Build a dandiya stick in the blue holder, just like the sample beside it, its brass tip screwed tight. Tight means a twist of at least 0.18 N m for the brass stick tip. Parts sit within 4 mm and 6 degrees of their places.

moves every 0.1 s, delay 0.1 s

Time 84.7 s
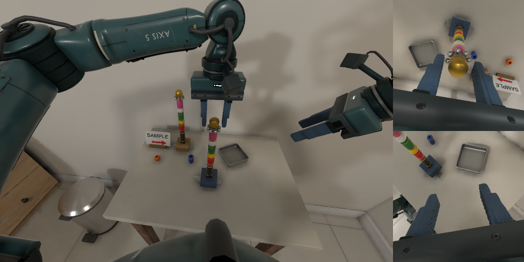C540 R563559321456580540567500574057e631552251 L511560328500600500401500488040e438515315

L501500500499444500500
L500500500499444500500e499488495
L500500500499444500500
L500499500500444500500
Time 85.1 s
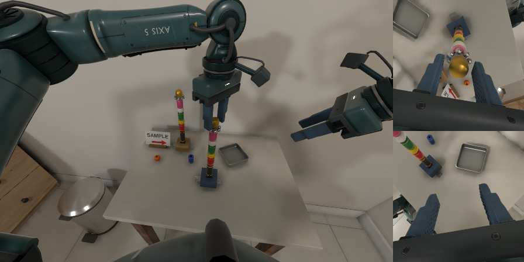C540 R563559321456580540567500574057e631552251 L511560328500600499443499418040e438510314

L501500501500444500500
L501500500500444500500
L500500500499444500500
L500499501499445499500
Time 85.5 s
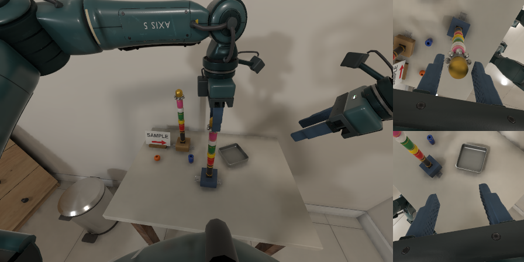C540 R563559321456580540567500574057e631552251 L511560328500600500524500403040e438506312

L500500501499444499500
L500500500500444500500
L500500500499444501500
L500499500499444500500
